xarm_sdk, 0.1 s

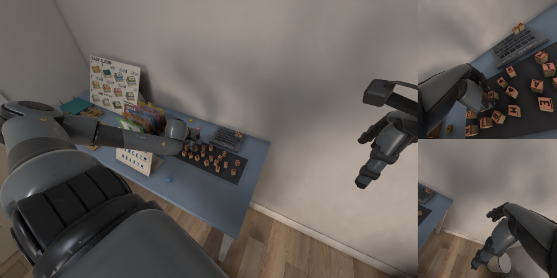R 440 -52 382, 0 0 -100, 100 0 0, 96, tips 17 -13 122, 29 106 123, 6 107 125, -18 107 121. L 462 448 34, -1 0 -100, -92 -40 1, 9, tips 17 -29 124, 25 -65 125, 6 -44 75, -13 -41 66. Camera 112 53 621, 53 45 -72, 65 -76 0
right.set_servo_cartesian([440.4, -52.1, 382.3, -180.0, 0.0, 90.0])
right.set_gripper_position(850)
right.move_thumb(16.8, -12.7, 121.9)
right.move_index(29.1, 106.0, 123.5)
right.move_middle(5.6, 107.0, 124.6)
right.move_ring(-18.0, 106.8, 121.1)
left.set_servo_cartesian([462.2, 448.4, 34.2, 179.5, 0.1, -66.5])
left.set_gripper_position(83)
left.move_thumb(16.9, -28.7, 124.0)
left.move_index(25.1, -65.2, 125.1)
left.move_middle(5.6, -44.0, 74.9)
left.move_ring(-13.1, -40.6, 66.3)

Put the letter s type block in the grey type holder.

right.set_servo_cartesian([440.5, -52.6, 382.3, -180.0, 0.0, 90.0])
left.set_servo_cartesian([461.6, 448.0, 32.0, 179.6, 0.1, -66.5])
left.set_gripper_position(36)
left.move_thumb(16.9, -32.9, 123.9)
left.move_index(25.2, -61.9, 125.1)
left.move_middle(5.6, -44.2, 74.3)
left.move_ring(-13.3, -40.6, 66.4)
